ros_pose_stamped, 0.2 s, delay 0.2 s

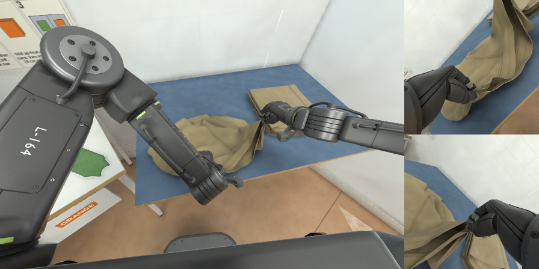R 469 -256 169, 30 6 -95, 93 21 31, 0, tips 13 40 103, 18 50 105, 3 41 106, -11 39 102, -23 40 92. L 360 -46 72, 9 -1 -100, -100 1 -9, 0, tips 13 -32 105, 18 -44 106, 4 -43 105, -11 -38 102, -23 -40 92. Base. Head -5 52. Camera 127 -9 567, 60 -5 -79, -9 -100 0
right_pose: {position: {x: 0.4688, y: -0.2560, z: 0.1691}, orientation: {x: 0.617, y: 0.771, z: 0.120, w: 0.099}}
right_gripper: {position: 0.0000}
right_thumb: {thumb_x: 0.0131, thumb_y: 0.0398, thumb_z: 0.1030}
right_index: {index_x: 0.0180, index_y: 0.0496, index_z: 0.1052}
right_middle: {middle_x: 0.0032, middle_y: 0.0407, middle_z: 0.1056}
right_ring: {ring_x: -0.0105, ring_y: 0.0386, ring_z: 0.1018}
right_little: {little_x: -0.0230, little_y: 0.0403, little_z: 0.0922}
left_pose: {position: {x: 0.3595, y: -0.0465, z: 0.0722}, orientation: {x: -0.702, y: 0.711, z: -0.036, w: 0.031}}
left_gripper: {position: 0.0000}
left_thumb: {thumb_x: 0.0131, thumb_y: -0.0318, thumb_z: 0.1053}
left_index: {index_x: 0.0182, index_y: -0.0439, index_z: 0.1060}
left_middle: {middle_x: 0.0038, middle_y: -0.0426, middle_z: 0.1049}
left_ring: {ring_x: -0.0108, ring_y: -0.0383, ring_z: 0.1025}
left_little: {little_x: -0.0232, little_y: -0.0400, little_z: 0.0920}
base: {forward: 0.0000, left: 0.0000, turn_left: 0.000}
head: {pan: -0.092, tilt: 0.916}

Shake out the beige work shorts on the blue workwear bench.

right_pose: {position: {x: 0.4884, y: -0.2487, z: 0.2036}, orientation: {x: 0.610, y: 0.769, z: 0.150, w: 0.122}}
right_gripper: {position: 0.0004}
right_thumb: {thumb_x: 0.0194, thumb_y: 0.0771, thumb_z: 0.0737}
right_index: {index_x: 0.0166, index_y: 0.0260, index_z: 0.0929}
right_middle: {middle_x: 0.0047, middle_y: 0.0274, middle_z: 0.0970}
right_little: {little_x: -0.0229, little_y: 0.0403, little_z: 0.0922}
left_pose: {position: {x: 0.3899, y: -0.0196, z: 0.1273}, orientation: {x: -0.685, y: 0.722, z: -0.074, w: 0.062}}
left_thumb: {thumb_x: 0.0205, thumb_y: -0.0773, thumb_z: 0.0729}
left_index: {index_x: 0.0141, index_y: -0.0165, index_z: 0.0901}
left_middle: {middle_x: 0.0043, middle_y: -0.0300, middle_z: 0.0975}
left_ring: {ring_x: -0.0104, ring_y: -0.0387, ring_z: 0.1021}
left_little: {little_x: -0.0232, little_y: -0.0402, little_z: 0.0919}
